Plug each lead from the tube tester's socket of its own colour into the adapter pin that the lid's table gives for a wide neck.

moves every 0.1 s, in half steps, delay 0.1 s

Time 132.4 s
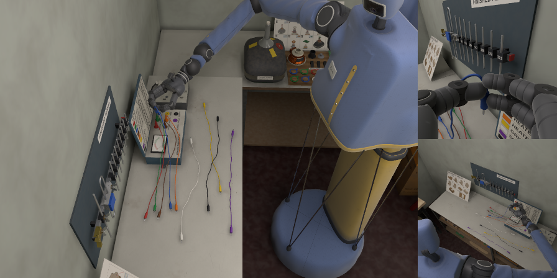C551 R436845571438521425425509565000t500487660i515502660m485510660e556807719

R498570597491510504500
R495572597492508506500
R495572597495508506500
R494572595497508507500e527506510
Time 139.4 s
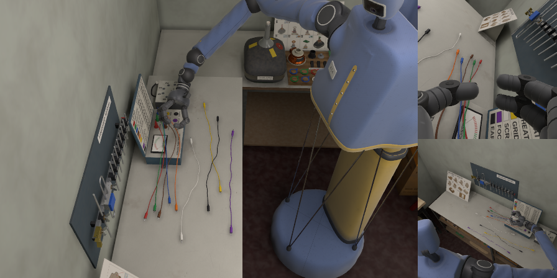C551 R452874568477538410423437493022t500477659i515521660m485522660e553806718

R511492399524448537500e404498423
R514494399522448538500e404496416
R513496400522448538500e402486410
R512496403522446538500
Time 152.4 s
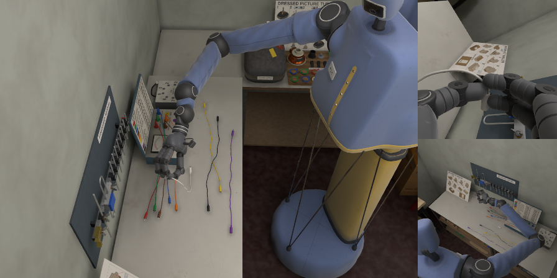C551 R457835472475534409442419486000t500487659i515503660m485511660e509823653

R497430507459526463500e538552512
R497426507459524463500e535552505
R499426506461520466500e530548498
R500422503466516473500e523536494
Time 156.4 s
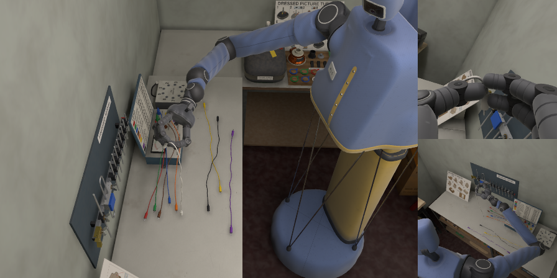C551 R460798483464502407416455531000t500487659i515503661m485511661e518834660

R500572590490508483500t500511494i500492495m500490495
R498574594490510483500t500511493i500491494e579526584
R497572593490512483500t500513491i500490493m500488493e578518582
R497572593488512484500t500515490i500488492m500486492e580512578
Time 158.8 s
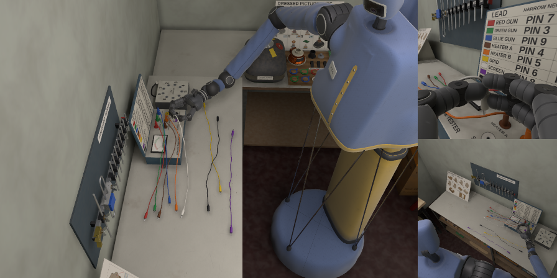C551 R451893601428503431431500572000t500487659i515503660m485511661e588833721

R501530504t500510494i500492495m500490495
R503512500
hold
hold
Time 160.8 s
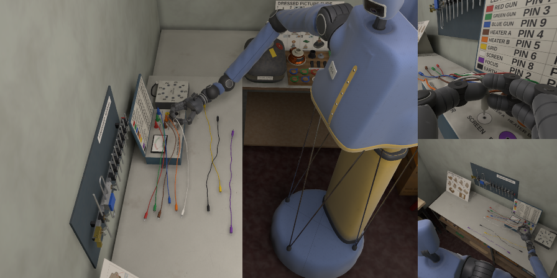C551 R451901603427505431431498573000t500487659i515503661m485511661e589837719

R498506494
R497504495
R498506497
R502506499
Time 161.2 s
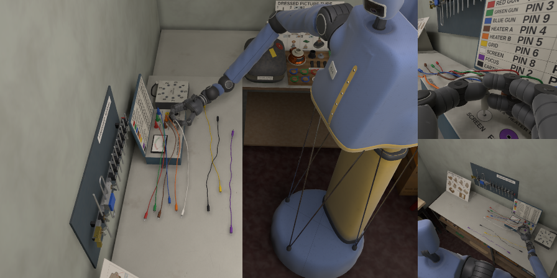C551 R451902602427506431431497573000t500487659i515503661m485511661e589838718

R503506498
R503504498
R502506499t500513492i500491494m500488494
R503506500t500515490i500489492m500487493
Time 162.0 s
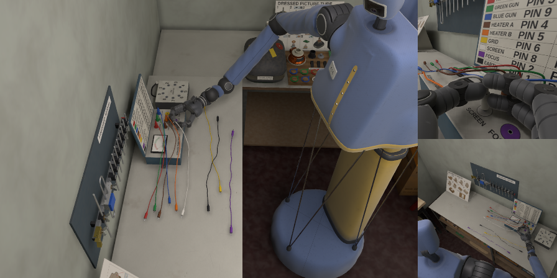C551 R450905602427505431431497573000t500487659i515503661m485511661e589840716

R504518499
R503520498
hold
R504516499
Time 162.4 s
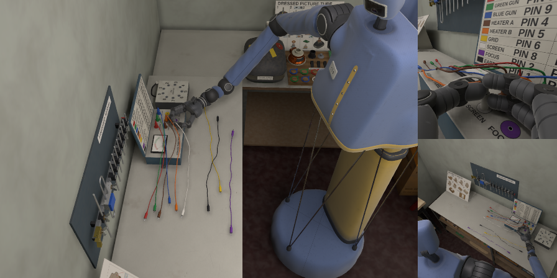C551 R450906602427505431431497573000t500487659i515503661m485510660e589841715

hold
hold
R503510498i500485489m500482490
R503506498t500513490i500493493m500490493
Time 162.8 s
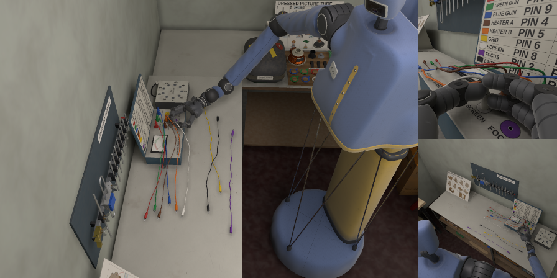C551 R450906602427505431431497573000t500487659i515503661m485510660e589841715

R503504498t500499497i500509498m500502498
R507504500t500490500i500518500m500510500
R520498511t500489500i500518500m500511500
R536484519501500502500t500489501i500514501m500511501e513470525
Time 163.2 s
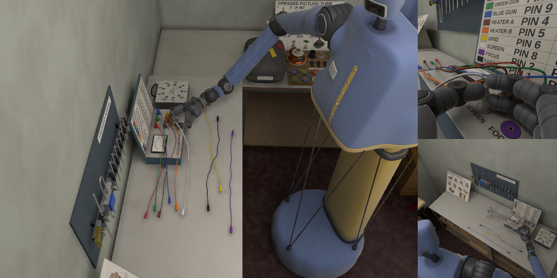C551 R451907602428506431431498573004t500485658i515510659m485513659e589841716

R561466506504494502500t500496500i500505500m500505500
R579454480508486504500m500501500
R584456438514476510500t500501500
R575464405519468513500t500501500
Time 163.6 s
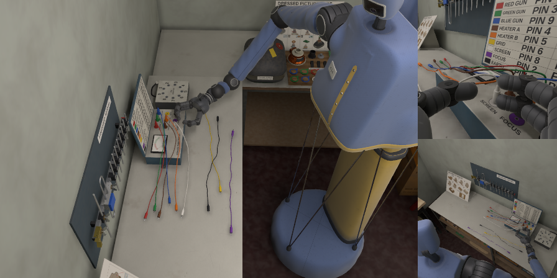C551 R462902603430507429428495569024t500476658i515522660m485523660e592831723

R565474388520460518500
R558480388522452521500e446486489
R550486391522448528500e433490481
R544488396523446533500e429500472
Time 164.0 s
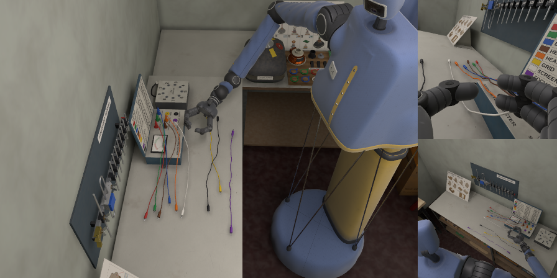C551 R477896581450512414414476546023t500477658i515522660m485522660e585827723

R539492403522448534500e433512464
R535492411519450533500
R530494418517452534500
R525496421518452536500
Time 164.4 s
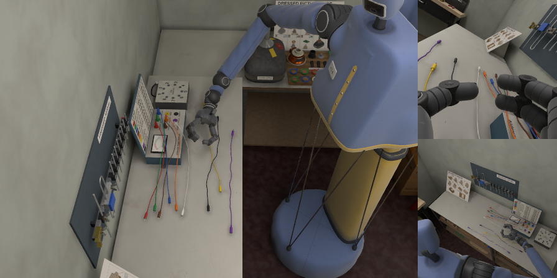C551 R486895561480517403414451509023t500477658i515522660m485522660e572828717

R524496424517452537500
R523496425516452540500
R524496424516452540500
R523496422516452543500
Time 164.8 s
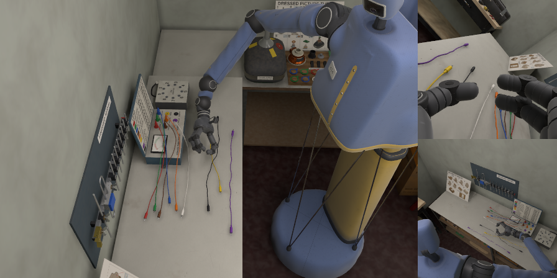C551 R492895545507526404433430476023t500477658i515522660m485522660e555829706

R523496422516450543500e393478422
R525496421515448546500e389470412
R525496418516446547500
R527498417518446549500
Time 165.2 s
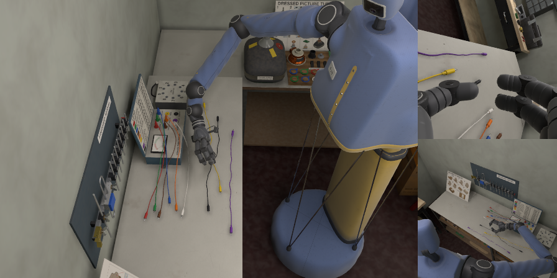C551 R497895529529541414471418451023t500477658i515522660m485522660e534826691

R527498417518446549500
R529500416518446549500
R529500416518446549500
R530502415518446549500
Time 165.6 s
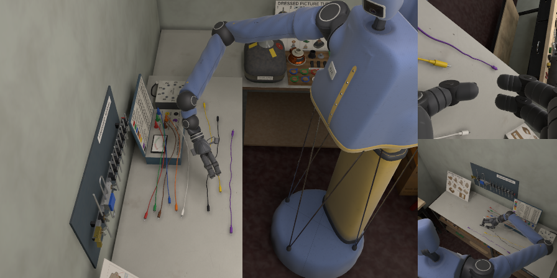C551 R503897512541562433522422441023t500477658i515522660m485522660e513819667

R530502415519448548500e420442353
R532504414521448547500
R530504415521450547500
R531506416520452542500
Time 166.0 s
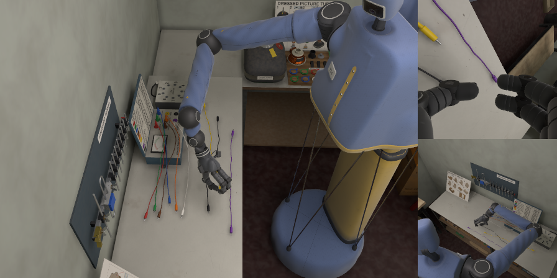C551 R509898495537583458568445451023t500477658i515522660m485522660e496808637

R532508421522456538500
R532510424521460537500
R530514425522464534500
R531516426519466531500e508456332
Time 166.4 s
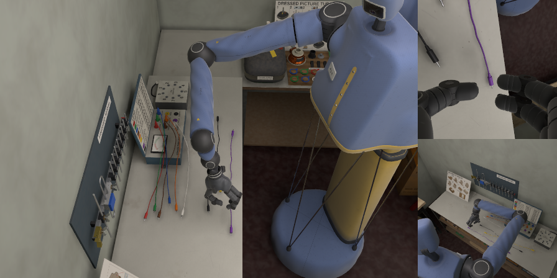C551 R514901479521596481593475473023t500477658i515522660m485522660e490798601

R527518432520468528500e515438338
R524522441516474523500e520426351
R517522458510484515500e519450396
R510520476506494508500
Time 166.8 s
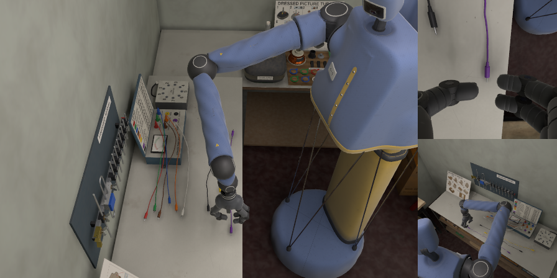C551 R519906465504600497600496493023t500477658i515522660m485522660e492785568

R504512492
R503504498
hold
hold
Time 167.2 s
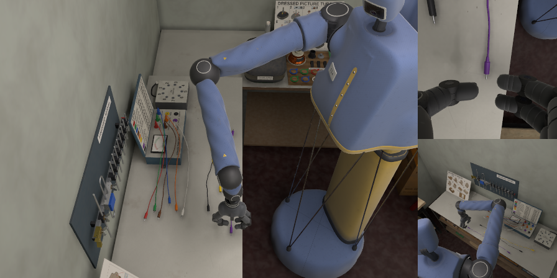C551 R519909462500600500600500496023t500477658i515522660m485522660e494784560

hold
hold
hold
R503500500
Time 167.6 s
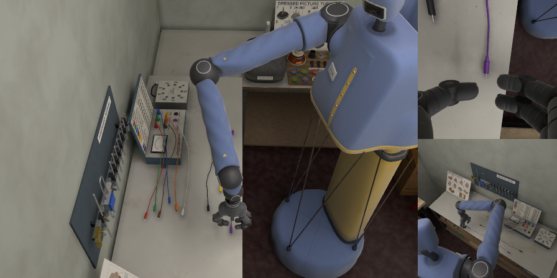C551 R520909462500600500600500496023t500477658i515522660m485522660e494784560

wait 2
R502498499
hold
R501502502
R503512510
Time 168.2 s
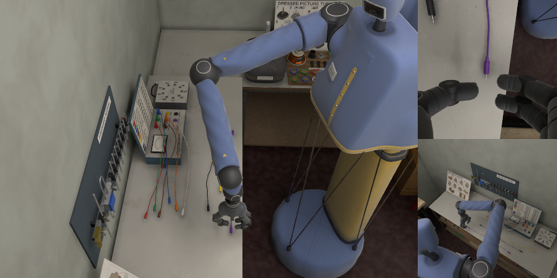C551 R520909462500600500600499496023t500477658i515522660m485522660e494784560

R501526519
R501542526
R502552528
R502552520
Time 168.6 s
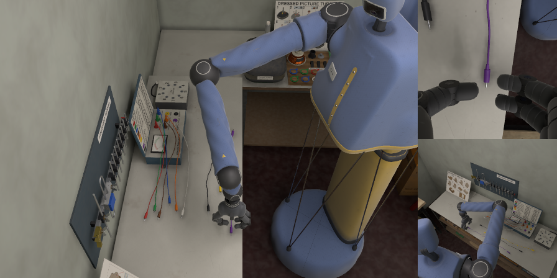C551 R520915466500600500600500496023t500477658i515522660m485522660e494787563

R503544510
R502532503
R502518499
hold
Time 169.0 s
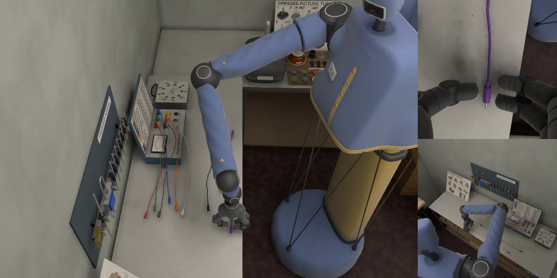C551 R519925469501600500600499496023t500477658i515522660m485522660e495794565

R503500500
hold
hold
hold
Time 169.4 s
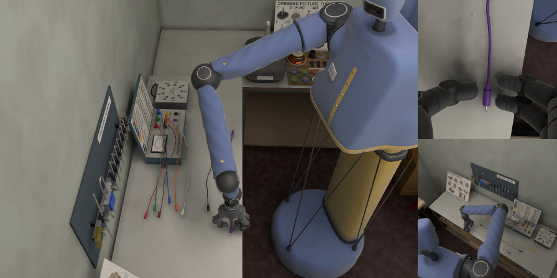C551 R520926469501600500600499496023t500477658i515522660m485522660e495794565

R504500499
R506504501
R506504501
R502504499
R502504499
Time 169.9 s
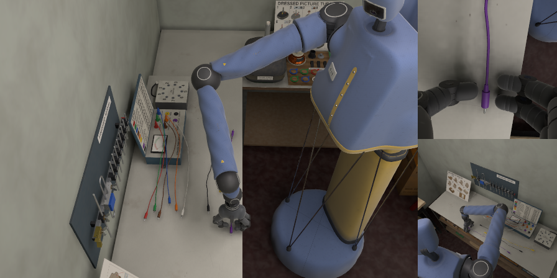C551 R520927469501600500600499496023t500477658i515522660m485522660e495795565

R502506499
R502506499
R502504499
R502498499
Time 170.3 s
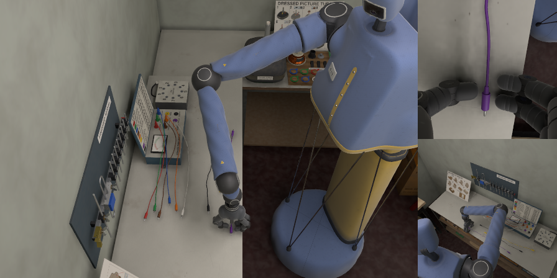C551 R520928469501600500600499496023t500477658i515522660m485522660e495796565

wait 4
Rt500500501
hold
R503502498
R503504498t500504500i500496500m500496500
Rt500504500m500495500
R503504500i500495500
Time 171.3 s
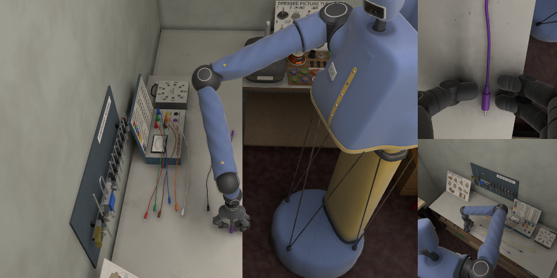C551 R520928469500600500600500496021t500478658i515521660m485521660e496796565

R503504500t500503500i500496500m500495500
Ri500496501m500496501
Rt500502501i500496501m500496501
Rt500503501i500496501m500496501
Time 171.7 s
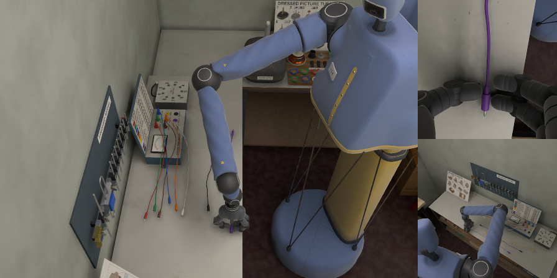C551 R520928469500600500600500496011t500482658i515516659m485515659e496796565

Rt500503501i500496501m500495501
R502504499501502502500t500500501i500495500m500499500
Rt500498500i500495500m500501500
Ri500495500
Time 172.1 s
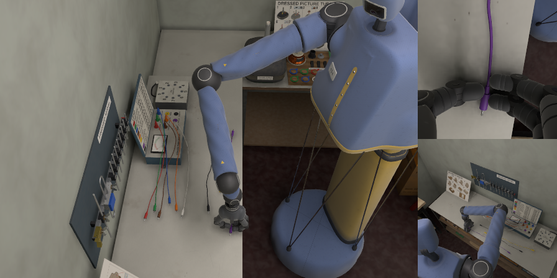C551 R520928469500600500600500496005t500484659i515511660m485512660e496796565

Ri500495500
Ri500496501
Ri500496501
Rt500503500i500499500m500498500
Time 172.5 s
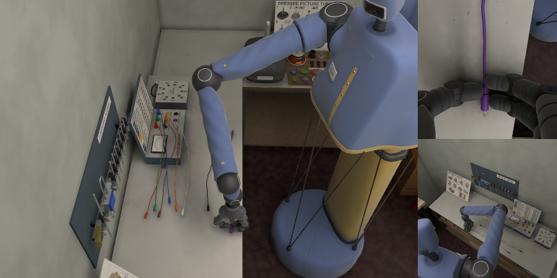C551 R520928469500600500600500495004t500483658i515506659m485512659e496796564

Rt500509496i500495497m500494497
Rt500514493i500492494m500489495
Rt500515492i500490494m500488494
Rt500513493
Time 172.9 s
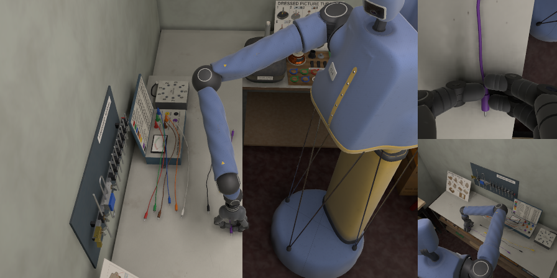C551 R520928469500600500600500495000t500486657i515504659m485512659e496796564

hold
Rm500488495
R501496502t500513493
R501490502
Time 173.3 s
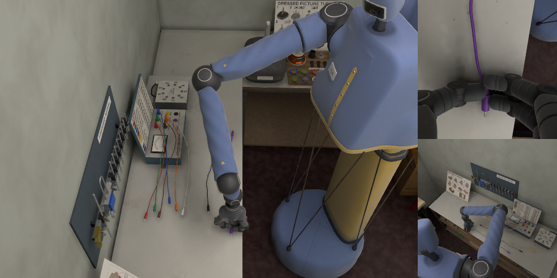C551 R520928469500600500600500495000t500487657i515504659m485512659e496796565

R502482499t500512494
R503476498t500509495i500493496m500491496
R503472498t500505497i500495498m500493497
R503472498t500503499i500497499m500495499
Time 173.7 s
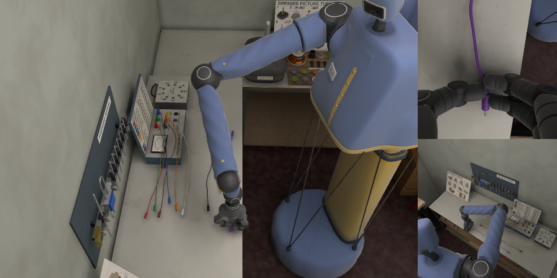C551 R520925469500600500600500495000t500487658i515504659m485512660e495794565

R502482499t500504498m500495498
R502492499i500496498m500494498
Rt500506497m500494497
Ri500495497m500493497
Rt500507496m500493496
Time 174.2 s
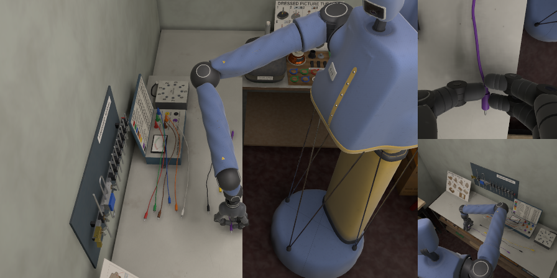C551 R520922469500600500600500495000t500486659i515505660m485512661e494792565

R502496499i500494497m500492496
R502478499t500508496
R503458500497502500500
R501440502491516494500t500509495i500493496m500491495
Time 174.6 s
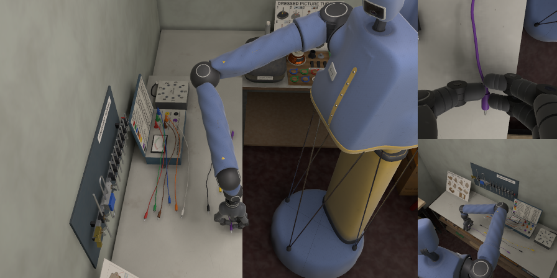C551 R520920469500600500600500495000t500486659i515504660m485512661e494792566

R500430503485530489500
R497422507478540483500t500510494m500490495e476494598
R497422510476546480500i500492495
R494424512475550479500
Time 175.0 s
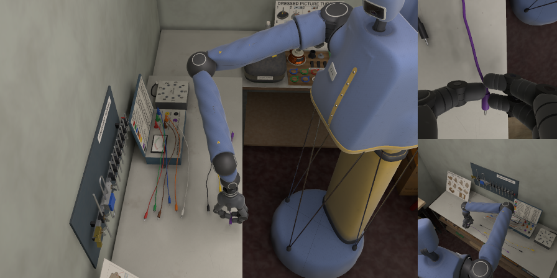C551 R520906470505599489597492477000t500486659i515504660m485512661e490788580

R494428512477550477500t500511494m500489495
R493430510475548476500t500511493i500491494m500489494
R493434510476548473500t500512493
R494438512478548472500m500488494e512534614
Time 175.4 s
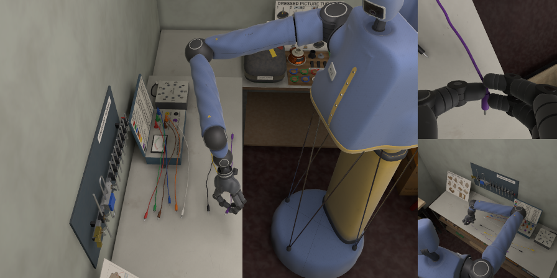C551 R518890472513594468580471447000t500486659i515504660m485511661e488791604

R494438512478548472500t500513492i500490493m500488493e517532610
R494440512476548470500e523538609
R494440512475546469500m500487493e528542605
R494442512476544466500
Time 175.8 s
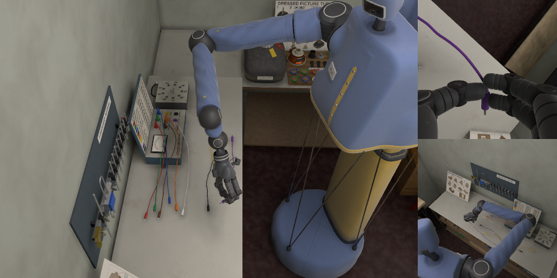C551 R516877474516584448549448431000t500487659i515504660m485511661e491798626

R494440512476544466500t500511493i500491494m500489494
R494442512477542465500t500509495i500493496m500491496
R495442511476542463500t500507496i500495497m500493497
R495442511473540462500
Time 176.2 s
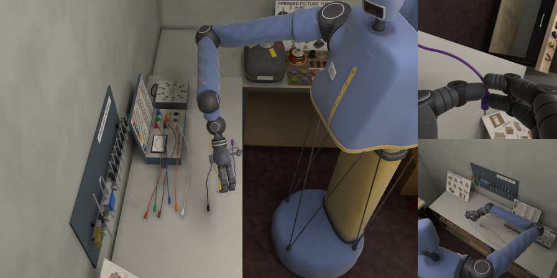C551 R514864477516570430511429431000t500486659i515504660m485511661e498806645

R496440512473538462500e549544580
R495438513474536460500e549540573
R495438511473536458500e552542566
R494438509471534459500t500509495i500493496m500491495e554546562
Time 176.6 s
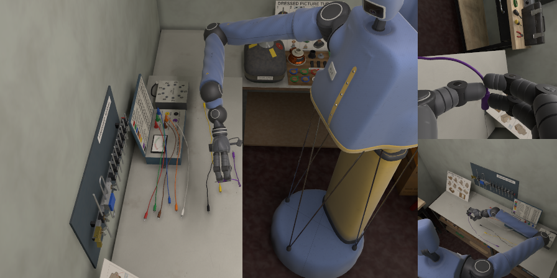C551 R513851479511552416471420447000t500486659i515504660m485511661e507814660

R495434511470532458500e554544555
R495430511469530456500e553544551
R495428511469526456500t500510494i500492495m500490495e551542545
R497422510467524457500e548540537
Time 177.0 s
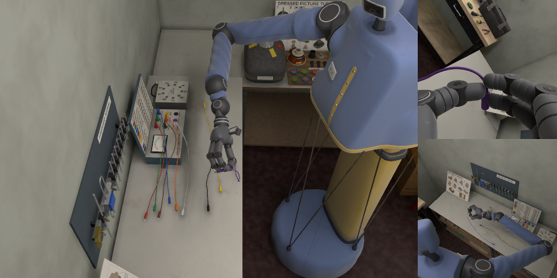C551 R510836482502532405437427474000t500486659i515504660m485511661e517823671

R494416509468522459500
R496412508471518462500t500511493i500491494m500489494
R497414507474514470500
R498418504483508483500t500512493
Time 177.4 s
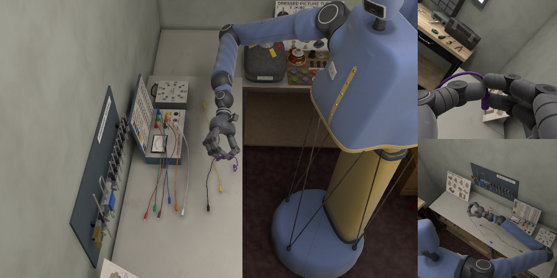C551 R508818485494512401415447499000t500486659i515504660m485511661e524829676

R498426501493504493500i500490494m500488494e488476504
R500440500t500513492m500488493
R502462499t500514492i500490493m500487493
R503482498t500514491i500489493
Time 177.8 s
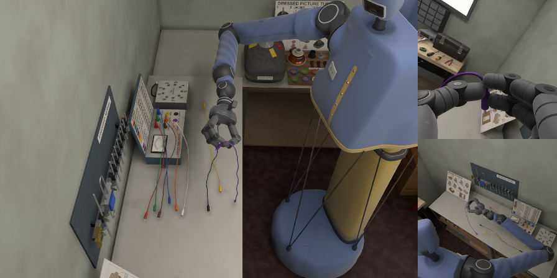C551 R507803486490505401411454506000t500486659i515503660m485511661e523826677

R503492498t500511493i500492494m500489494
Rt500510494i500492495m500490495
hold
hold
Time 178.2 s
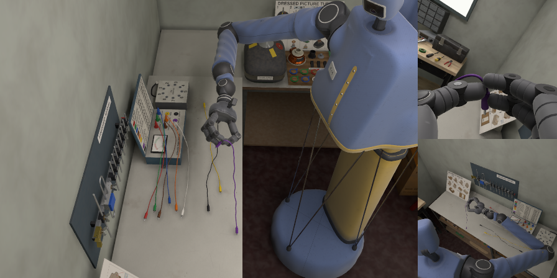C551 R507801486490505401411454506000t500486659i515503661m485511661e522825676

hold
hold
hold
R503486498500498500500
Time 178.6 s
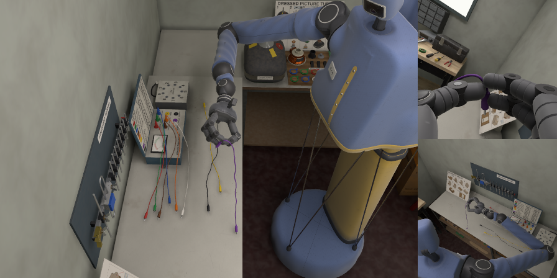C551 R507801486490505401411454506000t500486659i515503661m485511661e522825676

R502472499
R494458499
R486454498
R474466499
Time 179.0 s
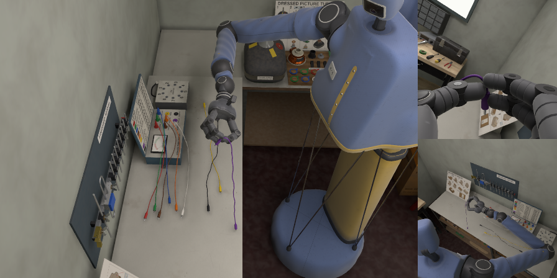C551 R506796486491505401411454506000t500486659i515503661m485511661e520823676

R463482499
R454492501
R451496500e496486505
R451496500500504500500e496488505
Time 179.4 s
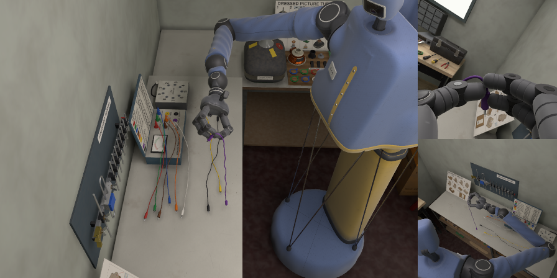C551 R499792486491505401411454506000t500486659i515503661m485511661e518819675

R454496501500508500500e498494504
R456498500500510500500e501500502
R454498501500512500500e502502503
R454498501500514500500e501502502
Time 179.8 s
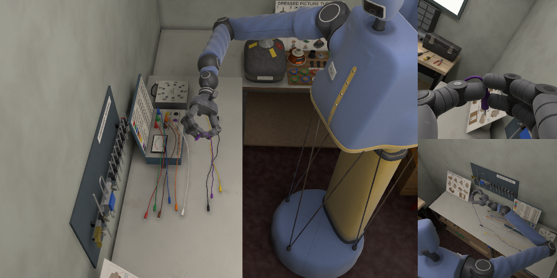C551 R488791487487505401411454509000t500486659i515503661m485511661e517817675

R455498502500514500500
R457496501500512500500
R458500503500512500500
R465508513499510498500
